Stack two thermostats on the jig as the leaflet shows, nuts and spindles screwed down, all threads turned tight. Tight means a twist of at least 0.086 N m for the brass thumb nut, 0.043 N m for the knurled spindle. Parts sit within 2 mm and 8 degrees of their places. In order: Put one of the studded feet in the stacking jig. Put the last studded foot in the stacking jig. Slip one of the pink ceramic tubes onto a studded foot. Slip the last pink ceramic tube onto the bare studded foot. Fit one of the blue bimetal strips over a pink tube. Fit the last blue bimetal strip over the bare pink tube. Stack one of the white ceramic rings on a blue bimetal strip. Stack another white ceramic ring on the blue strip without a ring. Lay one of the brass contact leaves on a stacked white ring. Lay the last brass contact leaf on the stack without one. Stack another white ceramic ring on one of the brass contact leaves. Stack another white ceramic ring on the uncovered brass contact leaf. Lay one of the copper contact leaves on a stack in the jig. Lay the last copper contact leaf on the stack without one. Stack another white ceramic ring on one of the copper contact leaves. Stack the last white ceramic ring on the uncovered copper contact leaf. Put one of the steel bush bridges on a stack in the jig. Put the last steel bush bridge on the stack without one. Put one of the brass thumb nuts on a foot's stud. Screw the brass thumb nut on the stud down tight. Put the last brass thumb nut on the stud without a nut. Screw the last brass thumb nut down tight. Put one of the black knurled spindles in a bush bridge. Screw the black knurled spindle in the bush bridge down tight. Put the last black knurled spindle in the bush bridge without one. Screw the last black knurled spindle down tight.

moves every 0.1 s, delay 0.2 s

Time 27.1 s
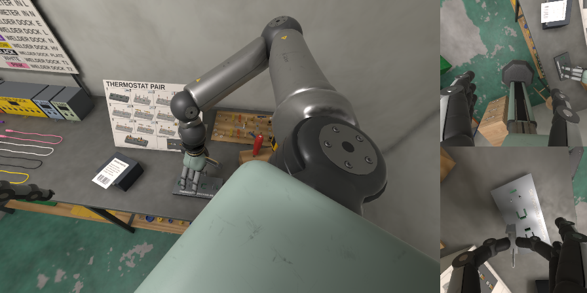C552 R478649333500600501463501407007t500486629i523577645m500510631r477578645e533545368 L415569264501600499561500579126t500576645i523426647m500426647r477426647e402486190 E448552

R487510495500493501500
R496508498500497500500
R500503499
hold
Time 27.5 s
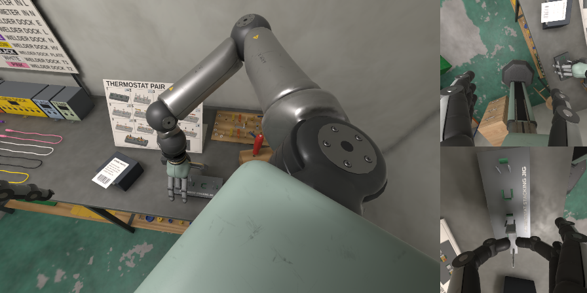C552 R466652328500600501487501401007t500486629i523577645m500510631r477578645e518545367 L415569264501600499561500579126t500576645i523426647m500426647r477426647e402486190 E448552

hold
hold
hold
hold
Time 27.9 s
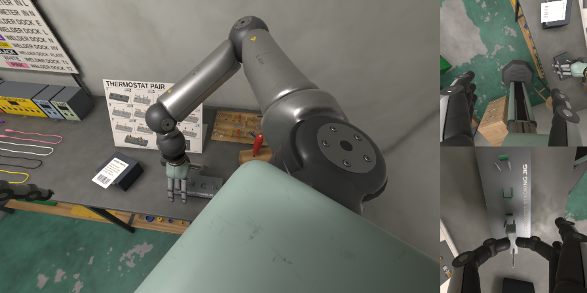C552 R466653328500600501487501401007t500486629i523577645m500510631r477578645e517545366 L415569264501600499561500579126t500576645i523426647m500426647r477426647e402486190 E448552

R501500500
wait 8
R500500500
R500502501
R501503501
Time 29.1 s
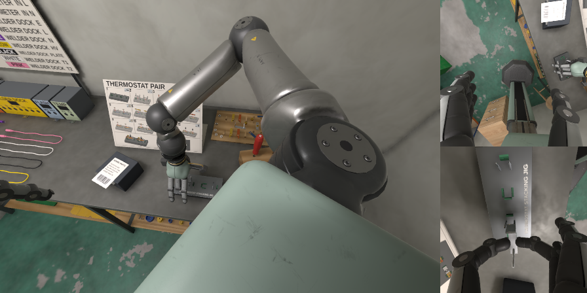C552 R466653328500600501487501401007t500486629i523577645m500510631r477578645e517546366 L415569264501600499561500579126t500576645i523426647m500426647r477426647e402486190 E448552

R501503501
R500503501
R500504500
R501505499
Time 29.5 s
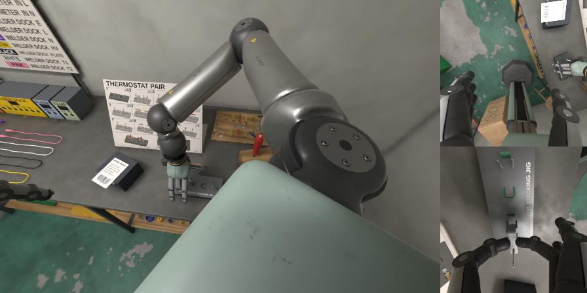C552 R466655329500600501487501401007t500486629i523577645m500510631r477578645e517546367 L415569264501600499561500579126t500576645i523426647m500426647r477426647e402486190 E448552

R501505499
R500505499
R500505499
R500505499
